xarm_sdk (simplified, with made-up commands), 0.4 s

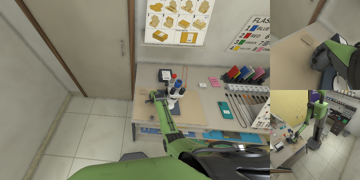R 561 -195 26, 0 0 -100, 100 -10 0, 23, tips 15 27 124, 25 65 125, 6 66 125, -10 41 58. Base. Camera 122 -8 822, 57 -6 -82, -11 -99 0
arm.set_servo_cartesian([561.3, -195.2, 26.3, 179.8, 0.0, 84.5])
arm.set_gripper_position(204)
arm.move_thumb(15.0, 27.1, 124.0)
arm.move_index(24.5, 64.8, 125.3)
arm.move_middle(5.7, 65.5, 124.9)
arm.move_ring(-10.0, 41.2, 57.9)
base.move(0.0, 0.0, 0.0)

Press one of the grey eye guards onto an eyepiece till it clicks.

arm.set_servo_cartesian([561.8, -195.4, 74.7, 180.3, 0.1, 84.0])
arm.set_gripper_position(76)
arm.move_thumb(18.0, 53.8, 114.6)
arm.move_index(22.2, 51.6, 120.7)
arm.move_middle(5.5, 52.5, 119.8)
arm.move_ring(-10.0, 42.2, 55.9)
